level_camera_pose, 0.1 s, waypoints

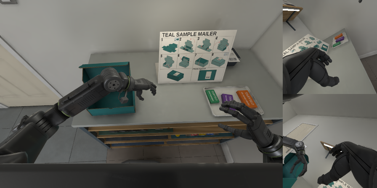R 250 364 145, -67 43 60, -28 -90 34, 71, tips 12 -3 104, 18 80 105, 3 81 105, -11 81 102, -23 81 89. L 28 493 304, 28 96 -5, -89 24 -40, 44, tips 12 -11 104, 17 -68 105, 3 -68 105, -11 -68 102, -23 -70 92. Base. Head 0 57. Camera 646, 0 84 54, 100 1 0
R563591286433543560472410534071t500500500i500500500m500500500r500500500l500500500 L507623326528596495411524460044t500500500i500500500m500500500r500500500l500500500 B500500500 E500500

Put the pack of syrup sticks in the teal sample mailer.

R560590286433543560472410533071i500499501l500501499 L505623325528596495412524460045i500501500 B504472494 E503499
